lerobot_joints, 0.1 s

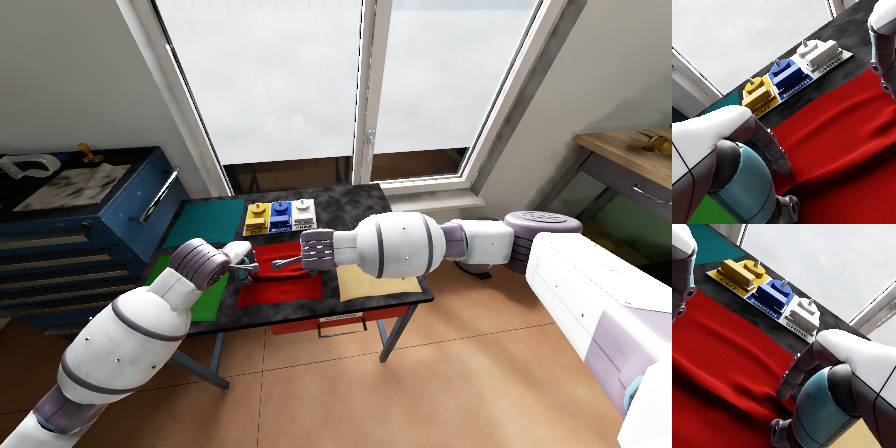R joints 87 36 -89 119 25 -84 87, 627 -12 820, 1 0 -100, 100 -2 1, 30, tips 22 36 152, 30 82 154, 5 90 154. L joints 42 40 -32 123 21 -82 42, 630 188 820, 0 0 -100, -100 3 0, 32, tips 22 -35 152, 30 -84 154, 6 -92 154. Torso joints 464. Base. Head -10 45. Camera 204 -14 1426, 70 -12 -71, -17 -99 0
{"right_j1.pos": 86.6, "right_j2.pos": 36.2, "right_j3.pos": -88.6, "right_j4.pos": 118.9, "right_j5.pos": 25.5, "right_j6.pos": -84.5, "right_j7.pos": 86.7, "right_grip.pos": 25, "right_thumb_x.pos": 21.7, "right_thumb_y.pos": 35.7, "right_thumb_z.pos": 152.3, "right_index_x.pos": 29.7, "right_index_y.pos": 81.9, "right_index_z.pos": 153.7, "right_middle_x.pos": 5.5, "right_middle_y.pos": 90.2, "right_middle_z.pos": 154.2, "left_j1.pos": 42.0, "left_j2.pos": 40.1, "left_j3.pos": -31.6, "left_j4.pos": 123.0, "left_j5.pos": 20.8, "left_j6.pos": -82.4, "left_j7.pos": 42.2, "left_grip.pos": 27, "left_thumb_x.pos": 21.9, "left_thumb_y.pos": -35.1, "left_thumb_z.pos": 152.3, "left_index_x.pos": 29.5, "left_index_y.pos": -83.9, "left_index_z.pos": 154.1, "left_middle_x.pos": 5.9, "left_middle_y.pos": -91.6, "left_middle_z.pos": 154.2, "t1.pos": 463.9, "forward.pos": 0.0, "left.pos": 0.0, "turn_left.pos": 0.0, "pan.pos": -9.9, "tilt.pos": 45.1}

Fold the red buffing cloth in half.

{"right_j1.pos": 86.5, "right_j2.pos": 36.2, "right_j3.pos": -88.6, "right_j4.pos": 118.7, "right_j5.pos": 25.8, "right_j6.pos": -84.3, "right_j7.pos": 86.7, "right_grip.pos": 14, "right_thumb_x.pos": 22.7, "right_thumb_y.pos": 46.7, "right_thumb_z.pos": 150.3, "right_index_x.pos": 29.7, "right_index_y.pos": 75.9, "right_index_z.pos": 152.7, "right_middle_x.pos": 5.5, "right_middle_y.pos": 84.2, "right_middle_z.pos": 153.2, "left_j1.pos": 42.0, "left_j2.pos": 40.0, "left_j3.pos": -31.6, "left_j4.pos": 122.7, "left_j5.pos": 21.1, "left_j6.pos": -82.6, "left_j7.pos": 42.2, "left_grip.pos": 4, "left_thumb_x.pos": 23.9, "left_thumb_y.pos": -56.1, "left_thumb_z.pos": 146.3, "left_index_x.pos": 29.5, "left_index_y.pos": -70.9, "left_index_z.pos": 150.1, "left_middle_x.pos": 5.9, "left_middle_y.pos": -81.6, "left_middle_z.pos": 152.2, "t1.pos": 463.6, "forward.pos": 0.1, "left.pos": 0.1, "turn_left.pos": 0.0, "pan.pos": -9.8, "tilt.pos": 45.0}
